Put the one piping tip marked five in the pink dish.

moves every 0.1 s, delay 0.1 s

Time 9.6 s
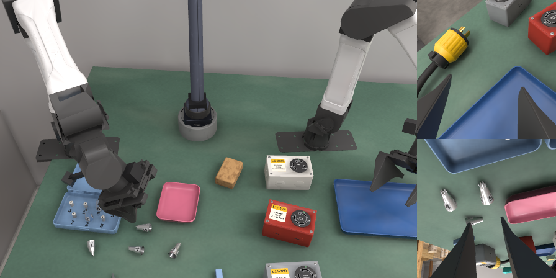C547 R466682364551585487517505598032 L590669368450553432445541573075

hold
hold
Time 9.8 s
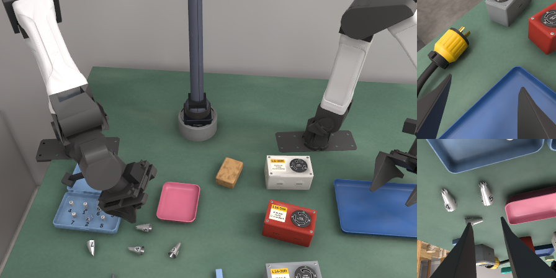C547 R466682364551585487516506599032 L590669368450553432445541573075

R501505500
R503510500501499500500
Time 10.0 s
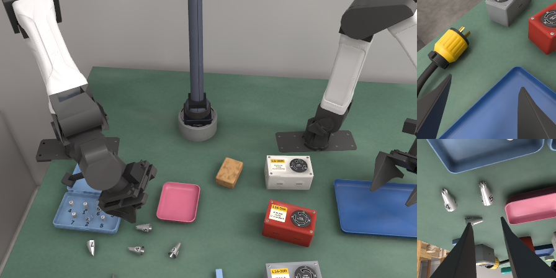C547 R466682364551585487516506599032 L590669368450553432445541573075

R504516501
R505520501501499500500
